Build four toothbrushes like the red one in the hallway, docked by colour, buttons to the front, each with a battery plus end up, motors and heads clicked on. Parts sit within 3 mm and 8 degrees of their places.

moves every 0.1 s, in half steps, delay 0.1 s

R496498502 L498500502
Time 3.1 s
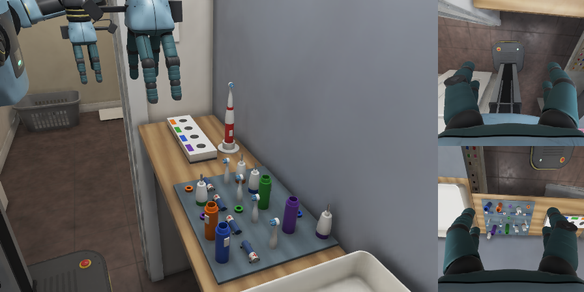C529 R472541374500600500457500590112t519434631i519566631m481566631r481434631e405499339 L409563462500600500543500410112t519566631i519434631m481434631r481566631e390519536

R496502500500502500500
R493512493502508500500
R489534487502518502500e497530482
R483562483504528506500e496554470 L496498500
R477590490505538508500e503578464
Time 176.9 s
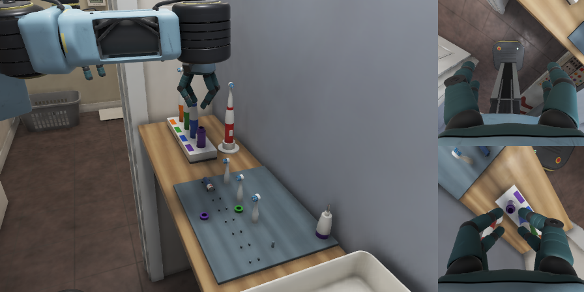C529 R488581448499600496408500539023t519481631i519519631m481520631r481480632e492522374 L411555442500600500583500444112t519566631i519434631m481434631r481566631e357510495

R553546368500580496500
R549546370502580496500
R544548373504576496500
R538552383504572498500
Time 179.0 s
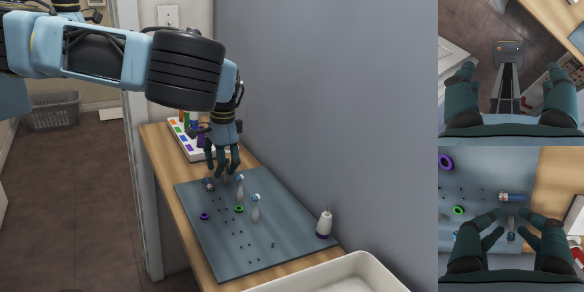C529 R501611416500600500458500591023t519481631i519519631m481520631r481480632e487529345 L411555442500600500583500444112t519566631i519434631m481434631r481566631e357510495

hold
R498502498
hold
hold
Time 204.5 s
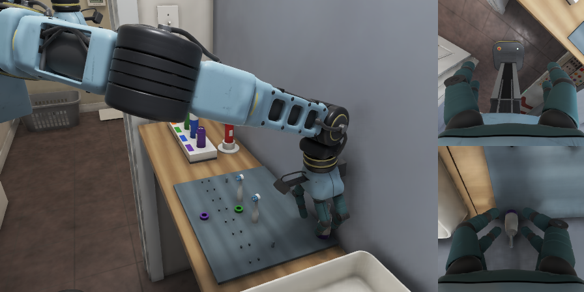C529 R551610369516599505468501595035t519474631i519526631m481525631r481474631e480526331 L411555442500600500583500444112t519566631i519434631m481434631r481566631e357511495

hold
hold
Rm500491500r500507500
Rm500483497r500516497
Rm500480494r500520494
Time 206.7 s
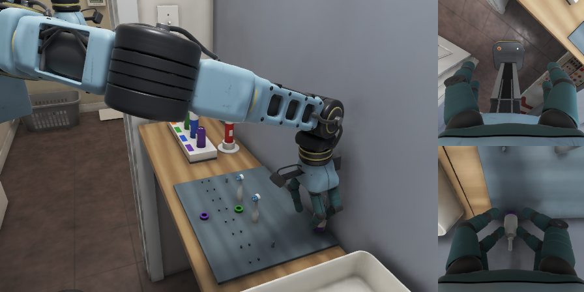C529 R547606375514599505464501593035t519474631i519526631m481516630r481483630e480525331 L411555442500600500583500444112t519566631i519434631m481434631r481566631e357511495

R419468614495476508500
R414470615497476508500
R414470617497478508500
R412470615500478506500
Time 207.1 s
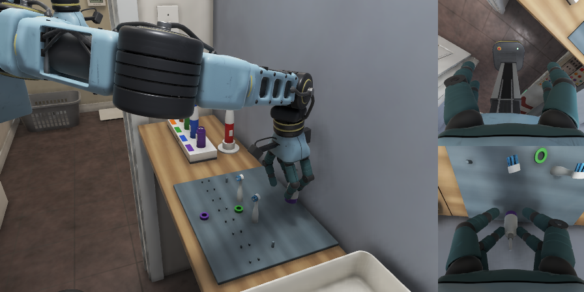C529 R534601393510599504452502588035t519474631i519526631m481516630r481483630e482526334 L411555442500600500583500444112t519566631i519434631m481434631r481566631e357511495

R410470615500478504500
R410470615500478504500
R408470615502478502500
R409468613502476500500e527506558
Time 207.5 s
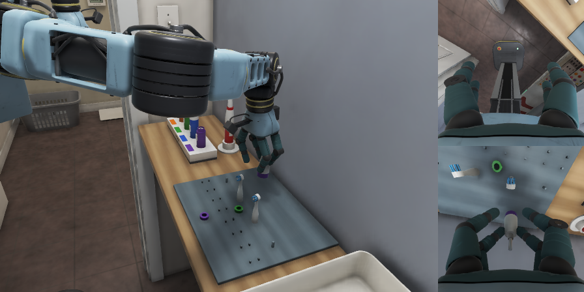C529 R520596411507600504442501581035t519474631i519526631m481516630r481483630e486528341 L411555442500600500583500444112t519566631i519434631m481434631r481566631e357511495

R407466613504476500500e527504564
R407464611504476498500e525502568
R407464609506476496500e522504572
R405462607506476495500e520504578
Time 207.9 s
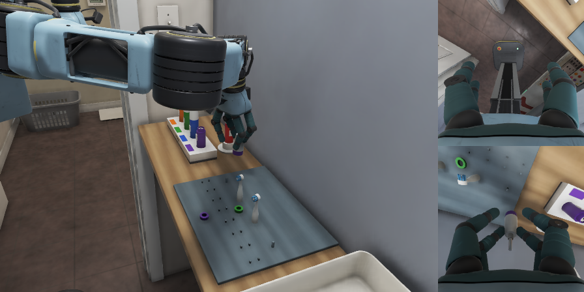C529 R506591429507600506432500573035t519474631i519526631m481516630r481483630e489529351 L411555442500600500583500444112t519566631i519434631m481434631r481566631e357511495

R403462605507474493500e517502584
R406464597507474493500e513500583
R415472585507474493500
R433488565506478495500
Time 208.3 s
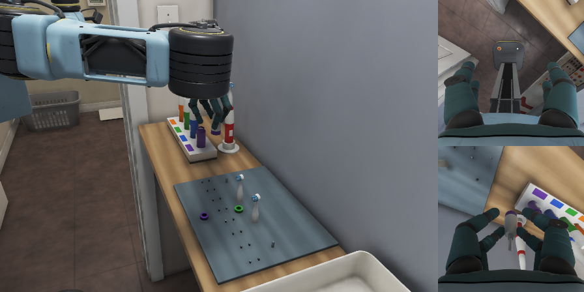C529 R491586445510599510422501563035t519474631i519526631m481516630r481483630e492529364 L411555442500600500583500444112t519566631i519434631m481434631r481566631e357511495

R450504544504482496500
R470510524
R485508511502494498500
hold
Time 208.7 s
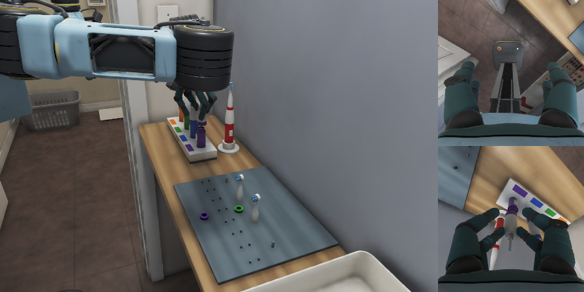C529 R484586452511599513417502556035t519474631i519526631m481516630r481483630e492530369 L411555442500600500583500444112t519566631i519434631m481434631r481566631e357511495

hold
hold
R498504498
R498508496502500500500
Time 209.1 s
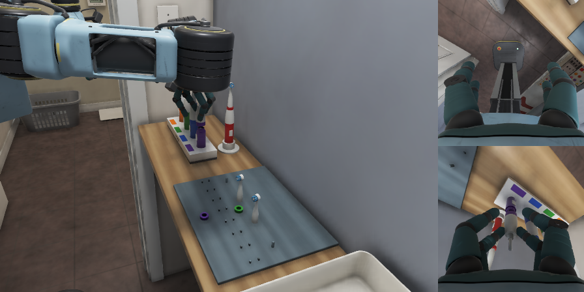C529 R484587452511598514417502555035t519474631i519526631m481516630r481483630e492530369 L411555442500600500583500444112t519566631i519434631m481434631r481566631e357511495

R498514496
R498516498
R498518500
R498516500
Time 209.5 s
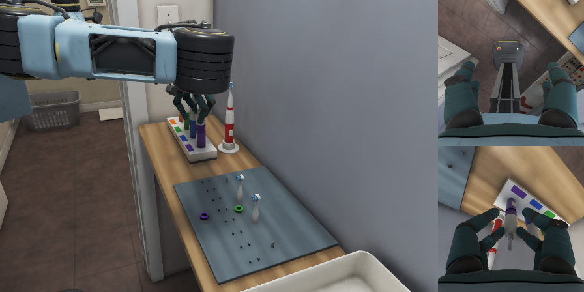C529 R484589452511598515417501555035t519474631i519526631m481516630r481483630e492531369 L411555442500600500583500444112t519566631i519434631m481434631r481566631e357511495

R496512500
hold
hold
hold
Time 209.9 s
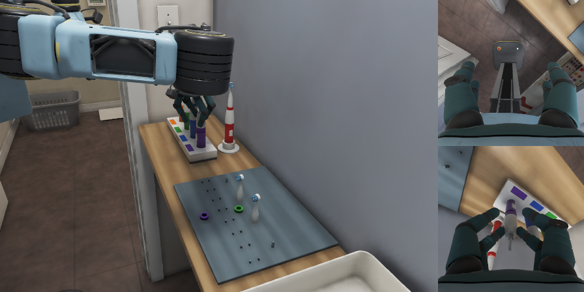C529 R484591452511598515417501555035t519474631i519526631m481516630r481483630e492531369 L411555442500600500583500444112t519566631i519434631m481434631r481566631e357511495

hold
R498506500
R498514500
R498524500
R498530498
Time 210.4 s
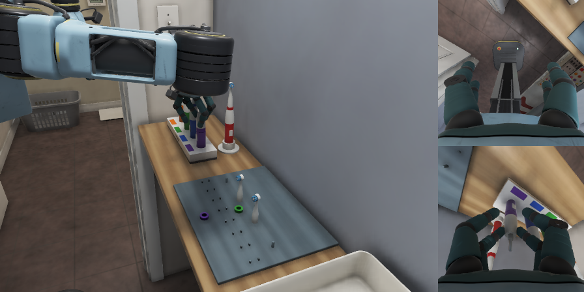C529 R484592452511598515417501555035t519474631i519526631m481516630r481483630e492532369 L411555442500600500583500444112t519566631i519434631m481434631r481566631e357511495

R498536498
R500540498
hold
R500534498
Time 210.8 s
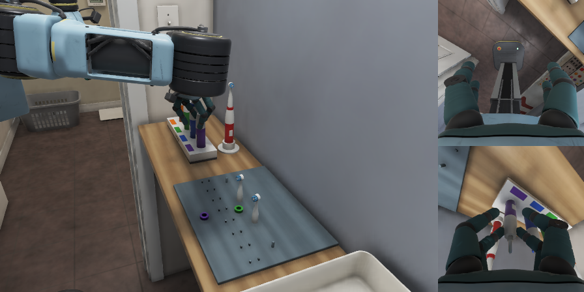C529 R483593452513598517417501555035t519474631i519526631m481515628r481482629e492532369 L411555442500600500583500444112t519566631i519434631m481434631r481566631e357511495

R500522498
R500510498
R502496498
R502484498
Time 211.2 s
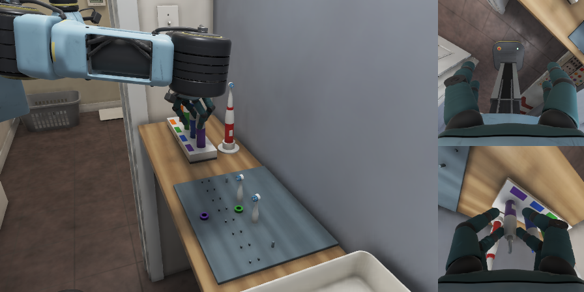C529 R484592452512598516417501555035t519474631i519526631m481515628r481482629e492532369 L411555442500600500583500444112t519566631i519434631m481434631r481566631e357511495

R500480498
R496476498
hold
hold
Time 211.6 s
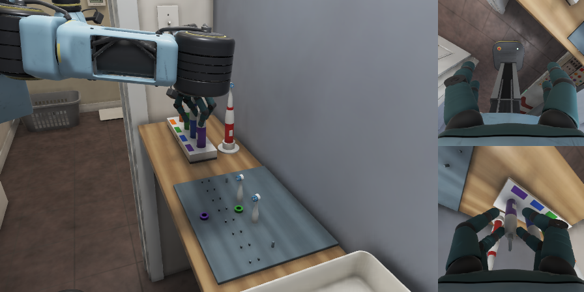C529 R484590452511598515417501555035t519474631i519526631m481515630r481483630e492531369 L412555442500600500583500444112t519566631i519434631m481434631r481566631e357511495

Rm500481492
hold
hold
R498504500
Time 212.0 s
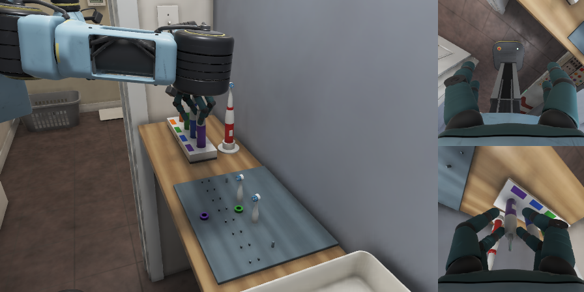C529 R484589452511598515417501555035t519474631i519526631m481515630r481483630e492531369 L412555442500600500583500444112t519566631i519434631m481434631r481566631e357511495

R496510500
R496514498
R496512500
hold
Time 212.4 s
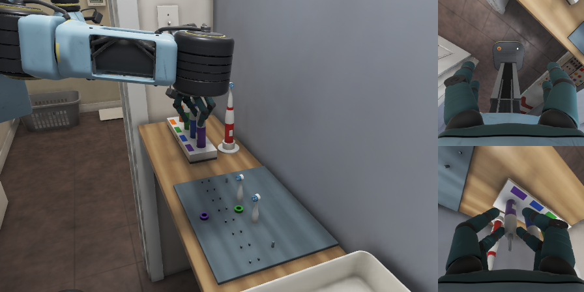C529 R484591452511598515417501555035t519474631i519526631m481515630r481483630e492532369 L411555442500600500583500444112t519566631i519434631m481434631r481566631e357511495

hold
R498500498
hold
hold
hold
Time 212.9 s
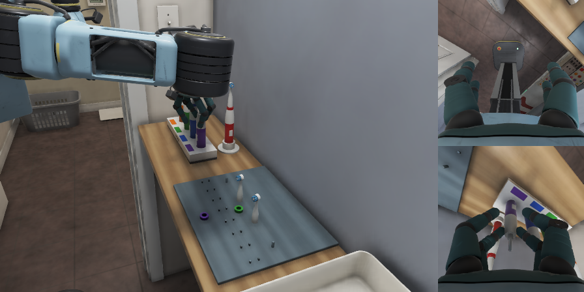C529 R484592452511598515417501555035t519474631i519526631m481515630r481483630e492532369 L411555442500600500583500444112t519566631i519434631m481434631r481566631e357511495

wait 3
R498500498
hold
hold
Rm500512500r500489500
Rm500511499r500488499
Rm500510498
R496500500m500509500r500493500
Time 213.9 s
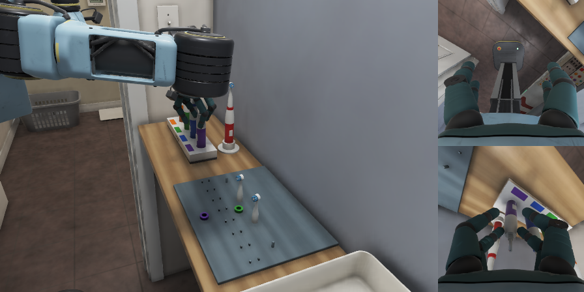C529 R484592452511598515417501555035t519474631i519526631m481523629r481475630e492532368 L411555442500600500583500444112t519566631i519434631m481434631r481566631e357511495

Rm500503501r500500501
Rm500500502r500502501
Rm500498502r500503501
R498498500
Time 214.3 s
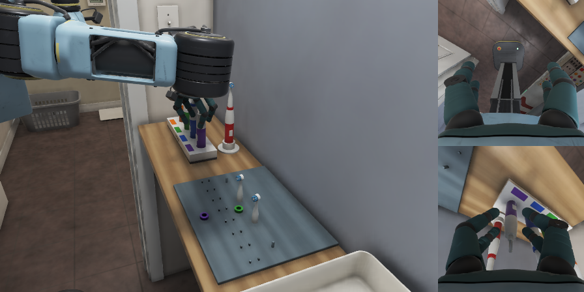C529 R484592452511598515417501555035t519474631i519526631m481527630r481473630e492532369 L411555442500600500583500444112t519566631i519434631m481434631r481566631e357511495

hold
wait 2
R496472500t500504499i500495499m500495499r500504500
R496446496t500516495i500477492m500477492r500522493e502476498
R496434478498502502500t500506499i500491498m500491498r500508499
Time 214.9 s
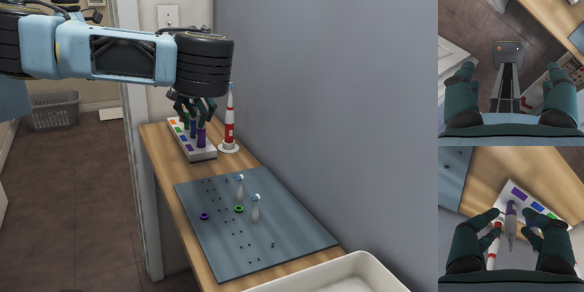C529 R484590452511598515417501555030t519477631i519523631m481523631r481476631e492531368 L411555442500600500583500444112t519566631i519434631m481434631r481566631e357511495

R496442454t500517494i500475489m500475490r500525490
R496478419498508506500t500493503i500510504m500510504r500491504
R499514394495514508500i500512504r500489504
R500542376495520508500m500515505
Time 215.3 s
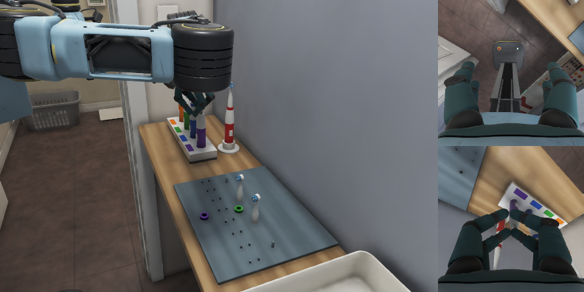C529 R484583444510599514418500557008t519485629i519510627m481511628r481489628e491528359 L411555442500600500583500444112t519566631i519434631m481434631r481566631e357511495

R503556368493522507500t500496501
R503560366493524509500
R505560366493526509500
R505556364491530509500
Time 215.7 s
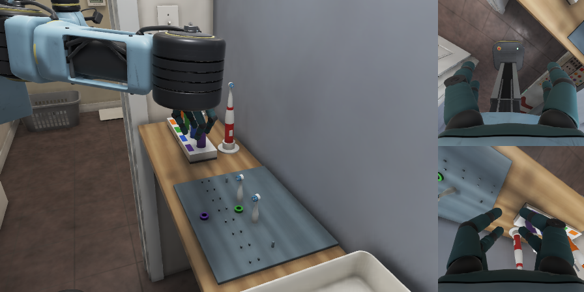C529 R485592424507599510425498566027t519478631i519521631m481521631r481478631e485528340 L411555442500600500583500444112t519566631i519434631m481434631r481566631e357511495

R505554364491532509500
R505552362489536509500
R505550362489538509500
R505548368489540509500
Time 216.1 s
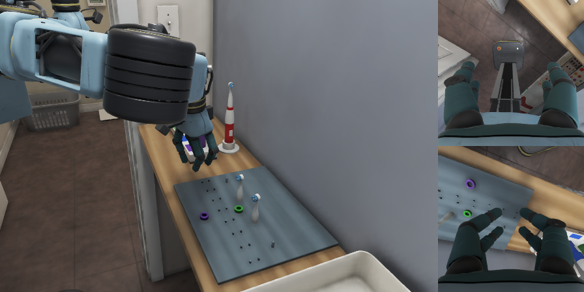C529 R487601402503600505438498579027t519478631i519521631m481522631r481478631e475524325 L411555442500600500583500444112t519566631i519434631m481434631r481566631e357511495

R502548378489538509500
R500550406489530509500
R499550436491522507500
R499538466
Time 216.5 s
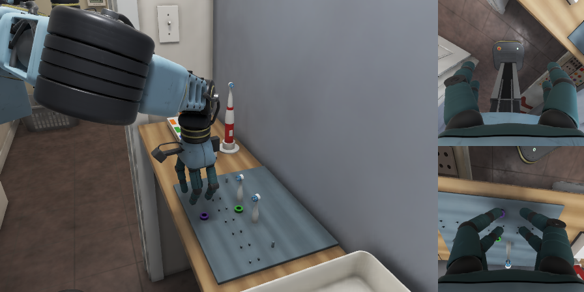C529 R487609384498600500455499589027t519478631i519521631m481522631r481478631e468520318 L411555442500600500583500444112t519566631i519434631m481434631r481566631e357511495

hold
hold
hold
hold
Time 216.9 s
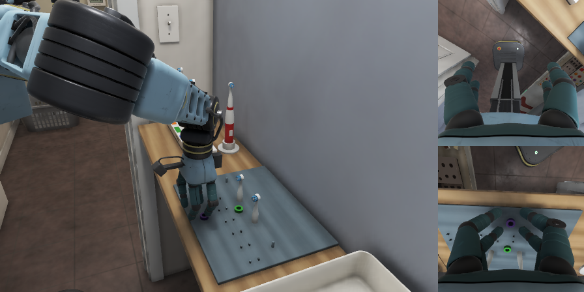C529 R488613381496600498458500591027t519478631i519521631m481522631r481478631e469520318 L412555442500600500583500444112t519566631i519434631m481434631r481566631e357511495

hold
hold
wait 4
R498510500502500498500
R498524500
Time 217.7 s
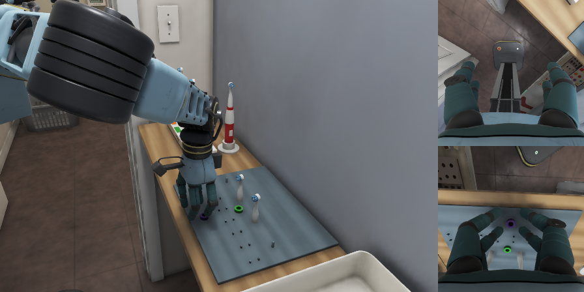C529 R488613381497600498458500591027t519478631i519521631m481522631r481478631e469520318 L411555442500600500583500444112t519566631i519434631m481434631r481566631e357511495

R498532500
R498530498
R498520498
hold
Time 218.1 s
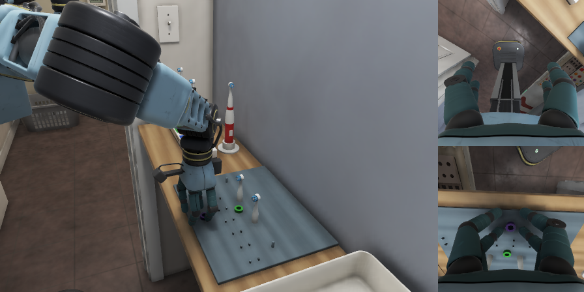C529 R488618381497600499458500591027t519478631i519521631m481522631r481478631e471521320 L411555442500600500583500444112t519566631i519434631m481434631r481566631e357511495

hold
hold
hold
R498500500t500506500i500496500m500495500r500506500
hold
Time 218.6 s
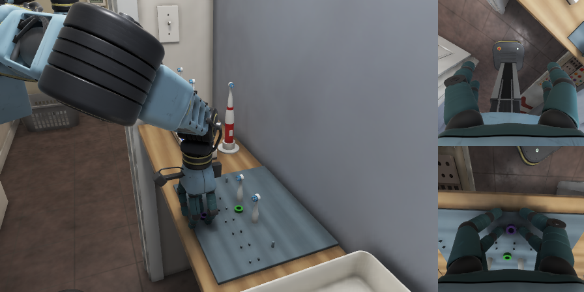C529 R488618381497600499458500591027t519478631i519521631m481522631r481478631e471521320 L411555442500600500583500444112t519566631i519434631m481434631r481566631e357511495

Rt500506500i500496500
Rt500506500i500496500m500495500r500506500
Rt500506500i500496500m500495500r500506500
Rt500506500i500496501m500501500r500501500
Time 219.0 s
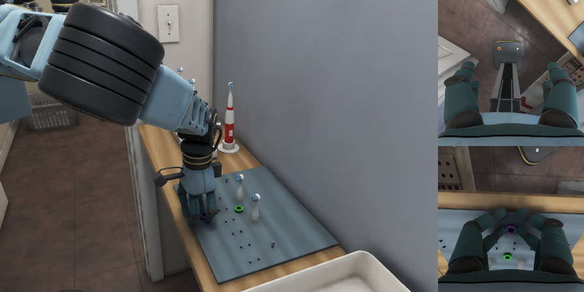C529 R488618381497600499458500591014t519487631i519517631m481517631r481483632e471521320 L411555442500600500583500444112t519566631i519434631m481434631r481566631e357511495

Rt500506500i500496500m500501500r500501499
Rt500506500i500495500
Rt500505500i500495500
Ri500495500
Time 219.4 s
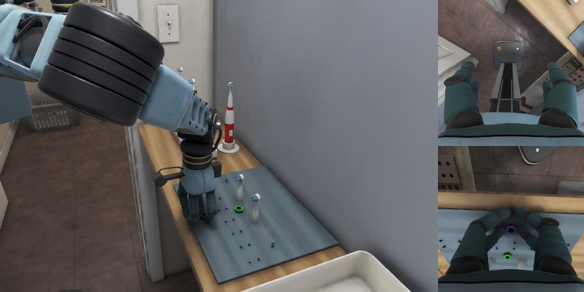C529 R488618381497600499458500591002t519494631i519512631m481517631r481483631e471521320 L411555442500600500583500444112t519566631i519434631m481434631r481566631e357511495

Ri500495500
Ri500495500
Rt500502499i500498499m500498499r500502499
hold
hold
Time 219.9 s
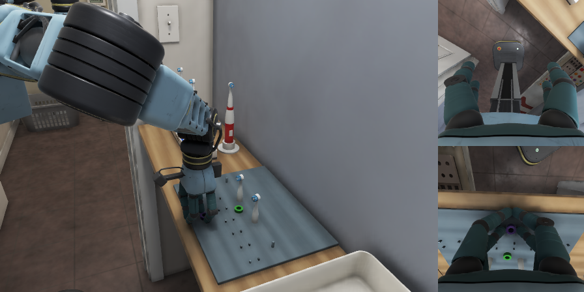C529 R488618381497600499458500591000t519495632i519509632m481517631r481483631e471521320 L411555442500600500583500444112t519566631i519434631m481434631r481566631e357511495

R498500500t500502499
hold
R498502500
hold
Rm500498500r500502500
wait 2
R498498500
R498494500
R498488500
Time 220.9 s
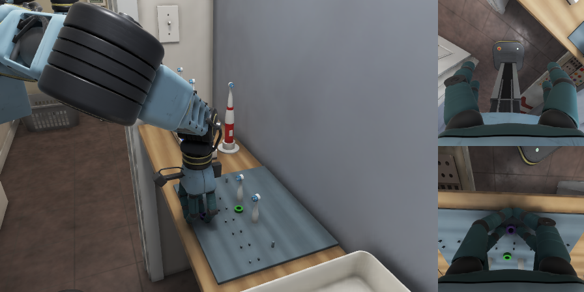C529 R488618381497600499458500591000t519496631i519509631m481517631r481483631e471521320 L411555442500600500583500444112t519566631i519434631m481434631r481566631e357511495

R498482502
R497470516500494502500
R495458536502486502500
R497446566502476504500
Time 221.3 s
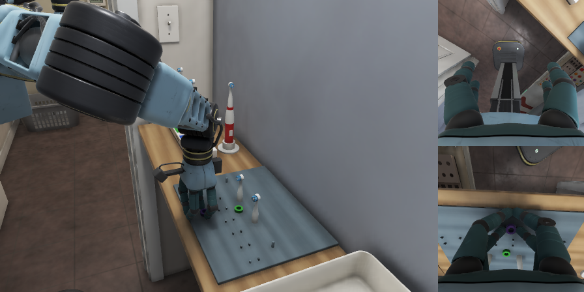C529 R488614383497600499456499590000t519496631i519509631m481517631r481483631e471521320 L411555442500600500583500444112t519566631i519434631m481434631r481566631e357511495

R497438592504472506500
R495434612504470506500
R494432620504470506500
R492430624504470504500
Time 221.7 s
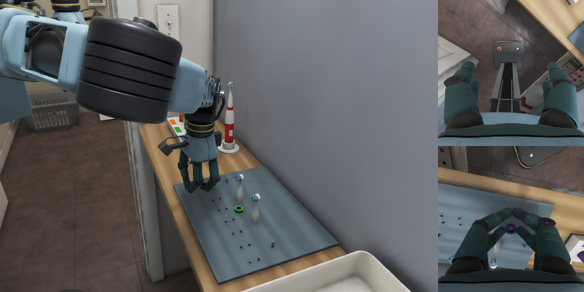C529 R487605399493600500442497582000t519496631i519509631m481517631r481483631e478525328 L412555442500600500583500444112t519566631i519434631m481434631r481566631e357511495

R492428624504470504500
R490428624502472502500e556518601
R490426624502472500500e551510609
R490426624502472498500e545502614
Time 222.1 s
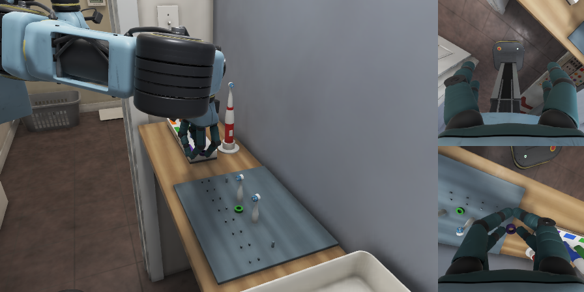C529 R486593418492600499430495572000t519496631i519509631m481517631r481483631e487528343 L411555442500600500583500444112t519566631i519434631m481434631r481566631e357511495

R490426622502472496500e537498617
R490426622500472494500e529494619
R492426618501474492500e520490624
R491432610501474492500e513484617
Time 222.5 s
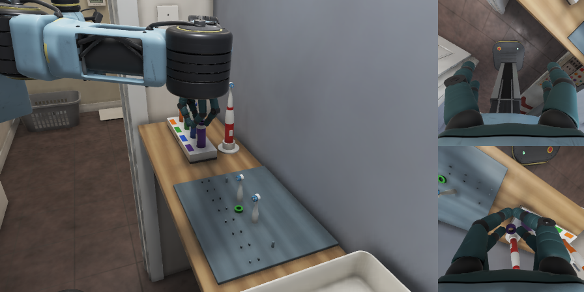C529 R485582438494600498420496560000t519496631i519509631m481517631r481483631e492528362 L411555442500600500583500444112t519566631i519434631m481434631r481566631e357511495

R492444596501474492500
R492468572500478494500
R494490548500482494500
R496502524
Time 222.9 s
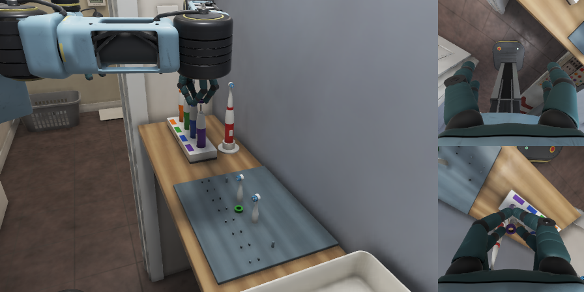C529 R484576451498600497413499549000t519496631i519509631m481517631r481483631e492526376 L411555442500600500583500444112t519566631i519434631m481434631r481566631e357511495

R497504510500494498500
hold
hold
hold
R498504500
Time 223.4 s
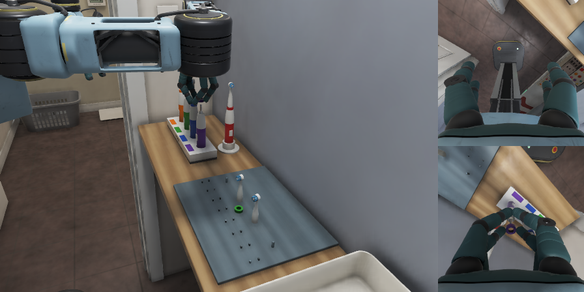C529 R484576452498600497412500547000t519496631i519509631m481517631r481483631e492526377 L411555442500600500583500444112t519566631i519434631m481434631r481566631e357511495

R498508498
R498514498
R498518498
R496522498
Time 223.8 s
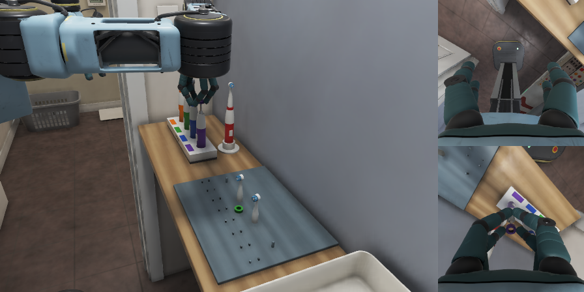C529 R485578452498600497412500547000t519496631i519509631m481517631r481483631e492527377 L411555442500600500583500444112t519566631i519434631m481434631r481566631e357511495

R496524500
R496528500
R496530500
R498528498
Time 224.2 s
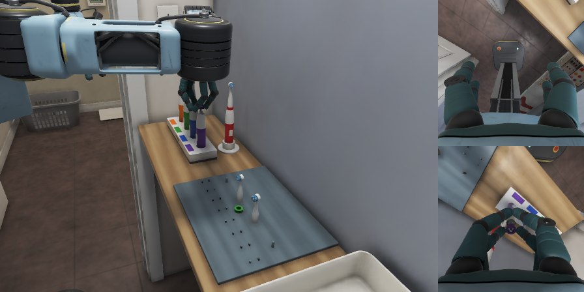C529 R485583452498600497412500547000t519496631i519509631m481517631r481483631e492528377 L411555442500600500583500444112t519566631i519434631m481434631r481566631e357511495

R498522498
hold
hold
R496500500
